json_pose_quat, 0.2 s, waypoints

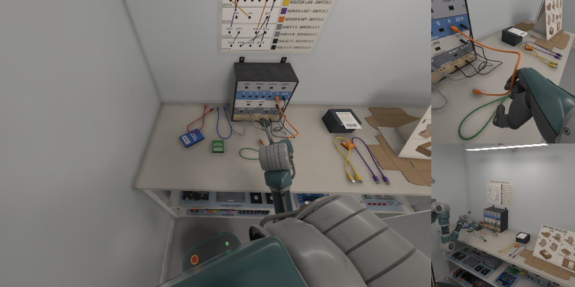R 354 -367 113, 49 -3 -87, -6 -100 0, 21, tips 16 22 106, 17 72 108, 6 44 75, -10 41 66, -22 39 60. Base. Camera 118 -30 634, 53 -21 -82, -37 -93 0
{"arm": {"position": [0.354, -0.367, 0.113], "rotation": [0.009, 0.967, -0.028, 0.255], "gripper": 0.021, "thumb": [0.016, 0.022, 0.106], "index": [0.017, 0.072, 0.108], "middle": [0.006, 0.044, 0.075], "ring": [-0.010, 0.041, 0.066], "little": [-0.022, 0.039, 0.060]}, "base": [0.000, 0.000, 0.000]}

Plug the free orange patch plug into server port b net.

{"arm": {"position": [0.342, -0.383, 0.100], "rotation": [0.009, 0.967, -0.028, 0.254], "gripper": 0.044, "thumb": [0.015, 0.007, 0.119], "index": [0.015, 0.094, 0.123], "middle": [0.007, 0.044, 0.075], "little": [-0.021, 0.039, 0.060]}}
